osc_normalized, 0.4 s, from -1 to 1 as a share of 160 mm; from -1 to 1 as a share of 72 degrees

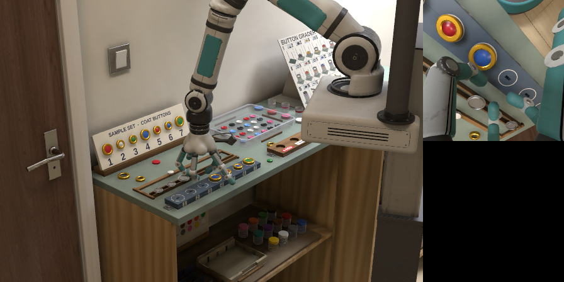R 503 5 39, 0 0 -100, 58 81 0, 40, tips 0 -27 132, 112 -36 130, 16 23 132, -16 23 133, -111 -36 130. Base. Camera -89 1738 955, 28 -87 -40, -95 -30 -1

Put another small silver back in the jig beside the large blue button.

[0.463, 0.354, 0.005, -0.001, -0.004, 0.572, 0.59, 0.000, 0.006, 0.001, -0.005, -0.003, -0.006, -0.005, -0.014, -0.002, 0.004, -0.003, -0.002, 0.000, 0.000, 0.003, 0.000, 0.000, 0.000]
